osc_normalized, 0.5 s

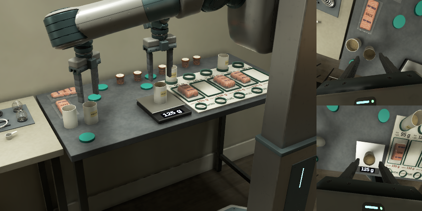R 410 228 153, 0 0 -100, 0 -100 0, 75. L 447 530 121, 0 0 -100, 50 -87 0, 76. Base. Camera -828 911 761, 78 -42 -47, -48 -88 -1

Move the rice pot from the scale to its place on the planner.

[0.004, 0.000, -0.183, 0.000, 0.000, 0.000, -0.17, -0.001, -0.004, -0.185, 0.000, 0.000, 0.000, -0.19, 0.000, 0.000, 0.000]
